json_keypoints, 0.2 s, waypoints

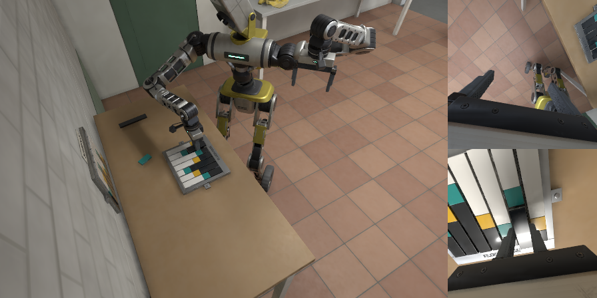R 435 -94 38, -1 1 -100, -65 -76 0, 29. L 301 349 377, 0 0 -100, 0 -100 0, 110. Base. Camera 1160 377 975, -60 -27 -75, -36 93 -5
{"right": {"points": [435.3, -94.8, 158.5, 450.5, -75.5, 38.5, 418.5, -112.5, 38.4]}, "left": {"points": [301.1, 349.2, 497.0, 301.3, 284.1, 377.1, 301.0, 414.0, 376.9]}, "base": [0.0, 0.0, 0.000]}

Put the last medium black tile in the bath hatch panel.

{"right": {"points": [438.6, -97.6, 154.5, 450.6, -82.1, 34.5, 425.0, -111.6, 34.5]}, "left": {"points": [301.0, 349.2, 497.0, 301.2, 284.0, 377.1, 300.9, 414.0, 377.0]}, "base": [-0.2, -0.1, 0.000]}
